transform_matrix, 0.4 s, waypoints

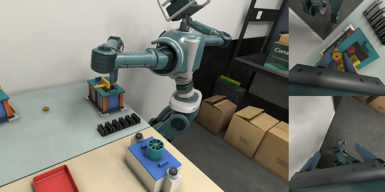R 101 -469 217, 0 0 -100, -98 -18 0, 110. L 311 226 144, 0 0 -100, -8 100 0, 38. Base. Camera -187 1073 613, 30 -82 -49, -91 -39 11
right matrix: 0.175 -0.985 0.002 0.101 -0.985 -0.175 -0.003 -0.469 0.003 -0.001 -1.000 0.217; gripper: 0.110
left matrix: -0.997 -0.077 -0.001 0.311 -0.077 0.997 0.001 0.226 0.001 0.001 -1.000 0.144; gripper: 0.038
base: 0.000 0.000 0.000

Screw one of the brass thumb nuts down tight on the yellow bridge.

left matrix: -0.595 -0.804 -0.001 0.311 -0.804 0.595 0.000 0.226 0.001 0.000 -1.000 0.144
